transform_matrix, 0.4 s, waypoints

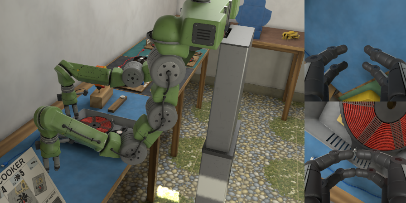R 604 -61 72, -4 -8 -100, -63 78 -3, 3, tips 19 -10 131, 18 9 131, -18 6 130, -18 -6 129. L 475 308 94, 20 -21 -96, -61 74 -29, 30, tips 19 23 147, 18 -23 147, -18 -23 146, -18 23 147. Base. Camera -193 1188 925, 27 -85 -46, -94 -33 6
right matrix: -0.777 -0.628 -0.039 0.604 -0.625 0.777 -0.076 -0.061 0.078 -0.035 -0.996 0.072; gripper: 0.003; thumb: 0.019 -0.010 0.131; index: 0.018 0.009 0.131; middle: -0.018 0.006 0.130; ring: -0.018 -0.006 0.129
left matrix: -0.766 -0.611 0.202 0.475 -0.643 0.737 -0.208 0.308 -0.022 -0.289 -0.957 0.094; gripper: 0.030; thumb: 0.019 0.023 0.147; index: 0.018 -0.023 0.147; middle: -0.018 -0.023 0.146; ring: -0.018 0.023 0.147
base: 0.000 0.000 0.000

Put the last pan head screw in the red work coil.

right matrix: -0.777 -0.628 -0.038 0.605 -0.625 0.777 -0.068 -0.062 0.072 -0.029 -0.997 0.063; gripper: 0.000; thumb: 0.019 -0.007 0.128; index: 0.018 0.003 0.128; middle: -0.018 0.002 0.128; ring: -0.018 -0.002 0.127
left matrix: -0.766 -0.611 0.201 0.475 -0.643 0.737 -0.208 0.309 -0.021 -0.288 -0.957 0.094; index: 0.018 -0.022 0.146; middle: -0.018 -0.022 0.146; ring: -0.018 0.022 0.147
